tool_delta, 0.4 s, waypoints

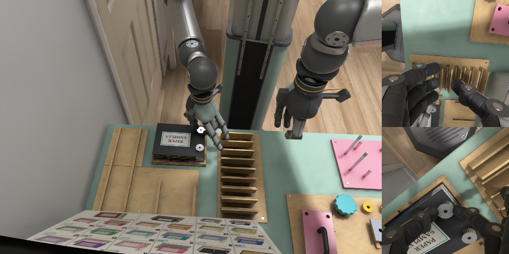R 20 718 499, 0 100 -1, 80 0 -60, 18, tips 0 -19 144, 23 80 144, 0 17 146, -23 87 141. L 230 566 393, 0 100 -1, -6 -1 -100, 15, tips 0 17 145, 23 -16 147, 0 -15 147, -23 -16 147. Base. Camera 783, -1 82 58, 100 2 0

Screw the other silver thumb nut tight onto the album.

R499501499500500607486t500516493i500498501m500477490r500503499 L500500500500500500499t500500500i500499499m500500500r500500500 B500500500
